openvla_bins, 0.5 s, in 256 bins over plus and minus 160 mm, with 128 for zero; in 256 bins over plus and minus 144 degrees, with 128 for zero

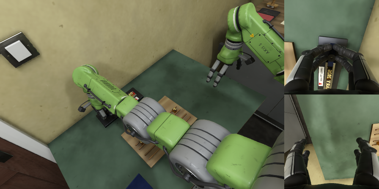R 360 -94 727, 16 60 79, -81 54 -25, 126, tips 18 -74 147, 18 74 147, -18 74 147, -18 -74 147. L -183 93 802, 10 64 76, -71 -49 51, 1, tips 19 10 143, 18 -7 142, -18 -17 146, -18 18 146. Base. Camera 703, -16 -60 -79

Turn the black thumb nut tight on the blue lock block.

128 128 128 128 128 128 255 128 128 128 128 128 128 128 128 128 128 128 128 125 117 136 136 159 170 0 128 127 128 128 129 128 128 128 128 128 128 128 128 128 128
